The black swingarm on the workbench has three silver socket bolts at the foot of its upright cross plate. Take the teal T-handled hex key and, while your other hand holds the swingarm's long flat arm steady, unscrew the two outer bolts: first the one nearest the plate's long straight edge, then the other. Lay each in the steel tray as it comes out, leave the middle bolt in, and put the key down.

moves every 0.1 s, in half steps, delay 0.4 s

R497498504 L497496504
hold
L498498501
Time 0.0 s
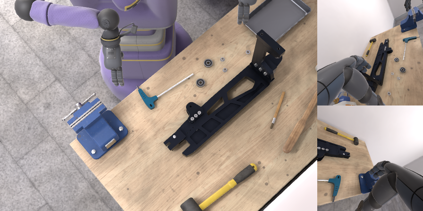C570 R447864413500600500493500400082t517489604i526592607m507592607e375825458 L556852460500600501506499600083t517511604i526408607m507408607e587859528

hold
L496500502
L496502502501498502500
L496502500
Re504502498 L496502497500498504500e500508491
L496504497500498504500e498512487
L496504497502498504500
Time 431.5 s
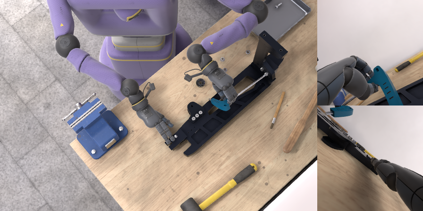C570 R477921374523591466549459423026t551588563i526630584m507630584e394881449 L541891390540568439445572543011t517475605i526449606m507449606e571883473

Ri494486513m494487513 L490500494505500502500t503464481i500524485m500516492
Ri494486513m494487513 L491494495501500502500
Ri494486513m494487513 L493492499500502504500
Ri494486513m494487513 L489494501513506514500
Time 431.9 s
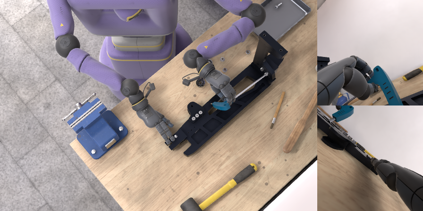C570 R477921374523591466549459423026t551588563i526630585m507630585e394881449 L540892389546562436449577537011t517475605i526449606m507449606e570885471

Ri494486513m494487513 L487496500533512522500
Ri494486513m494487513 L484496503550518531500e507468501
Ri494486513m494487513 L486496509560522538500
Ri494486513m494487513 L487494510566526542500
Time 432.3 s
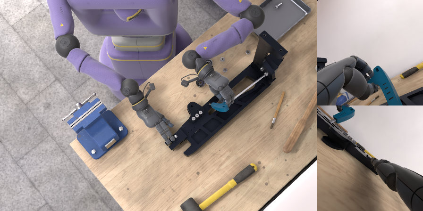C570 R477921374523591466549459423026t551588563i526630584m507630584e394881449 L538892389542567439446573542011t517475605i526449606m507449606e569884471

Ri494486513m494487513 L488494512571528546500
Ri494486513m494487513 L491490513563524543500
Ri494486513m494487513 L496486511545518534500
Ri494486513m494487513 L506482508523510525500
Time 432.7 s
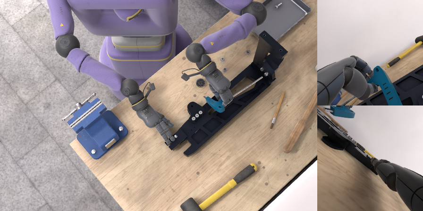C570 R477921374523591466549459423026t551588563i526630584m507630584e394881449 L536892390518591463440540570011t517475605i526449606m507449606e571878471

Ri494486513m494486513 L520472504503500521500
Ri494486513m494486513 L528466502492492520500
Ri494486513m494487513 L527466501489490519500
Ri494486513m494487513 L518474500492494515500
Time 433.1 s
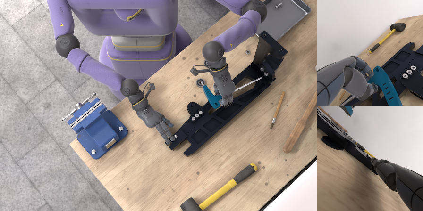C570 R477921374523591466549459423026t551588563i526630584m507630584e394881449 L534890393488599502449493585011t517475605i526449606m507449606e570875469

Ri494486513m494487512 L510484502
Ri494486513m494487513 L504494503
Ri494486513m494487513 L502496504
Ri494486513m494487512 L503494505
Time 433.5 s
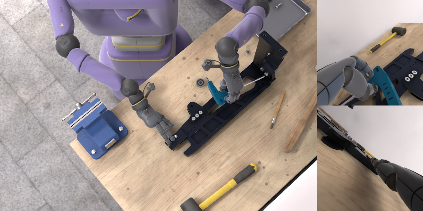C570 R477921374523591466549459423026t551588563i526629585m507629585e394881449 L539884393474597496446489584011t517475605i526449606m507449606e573874474

Ri494486513m494487513 L501492506
Ri494486513m494487513 L499490507
Ri494486513m494487512 L500490504
Ri494486513m494487512 L499492503
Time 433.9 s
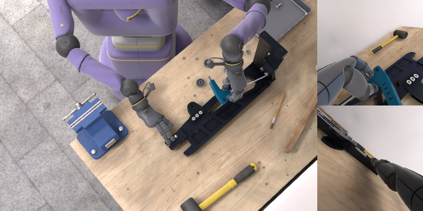C570 R477921374523591466549459423026t551588563i526630585m507630585e394881449 L540883394473596495446489583011t517475605i526449606m507449606e574873475

Ri494486513m494487512 L497498499503498496500
Ri494487513m494487512 L497508495506496493500
Ri494487513m494487512 L497520488510492489500
Ri494487513m494487512 L497528484513490485500
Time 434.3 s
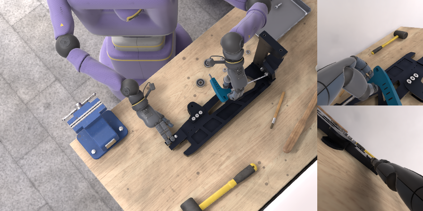C570 R477921374523591466549459423026t551588563i526630585m507630585e394881449 L540881395472596495446489584011t517475605i526449606m507449606e574873475

Ri494487513m494487512 L499532485514490482500
Ri494486513m494487513 L499532489512494483500
Ri494486513m494487513 L496530500507500483500
Ri494486513m494487513 L494524505505504487500
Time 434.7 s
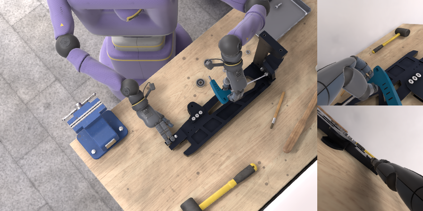C570 R477921374523591466549459423026t551588563i526630585m507630585e394881449 L540884393478598499442488581011t517475605i526449606m507449606e571873470

Ri494486513m494487513
Ri494486513m494487513
Ri494486513m494487513
Ri494486513m494487513
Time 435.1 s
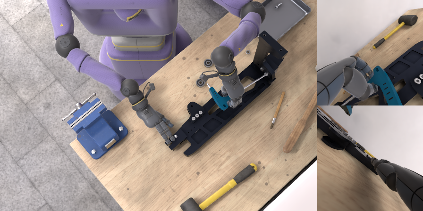C570 R477921374523591466549459423026t551588563i526630584m507630584e394881449 L540892391491599506439490579011t517475605i526449606m507449606e568875467

Ri494486513m494487513 L500502504496500495500
Ri494486513m494487513 L496506506485500487500
Ri494486513m494487513 L496506506469498477500
Ri494486513m494487513 L498498505450494470500
Ri494486513m494487513 L500492504439488465500
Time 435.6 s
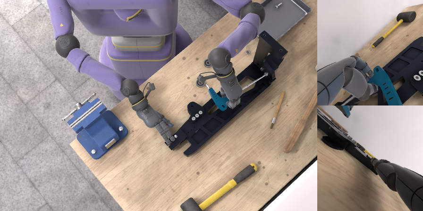C570 R477921374523591466549459423026t551588563i526630584m507630584e394881449 L539892391493600505440492579011t517475605i526449606m507449606e568875467

Ri494486513m494487513 L501490502433486461500
Ri494486513m494487513 L501492502433484461500
Ri494486513m494487513 L499494503438486463500
Ri494486513m494487513 L498496501447488468500e490524494
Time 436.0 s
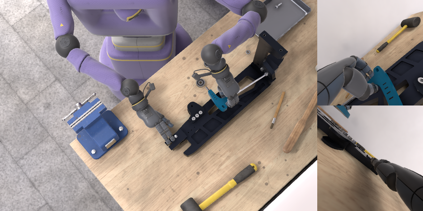C570 R477921374523591466549459423026t551588563i526630584m507630584e394881449 L540893391510597479438523575011t517475605i526449606m507449606e572878472

Ri494486514m494487513 L498496501461490474500
Ri494486514m494487513 L498498501479492483500
Ri494486513m494487513 L496504500499496494500
Ri494487513m494487513 L494506496509500500500
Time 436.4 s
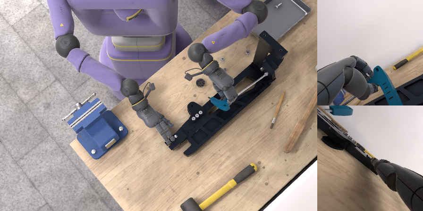C570 R477921374523591466549459423026t551588563i526630584m507630584e394881449 L540891390538572441444568547011t517475605i526449606m507449606e572884473

Ri494487513m494487512 L493502494509500500500
Ri494487513m494488512 L490498494504500503500
Ri494487512m494488512 L491494495
Ri494487512m494488512 L490492498505504506500
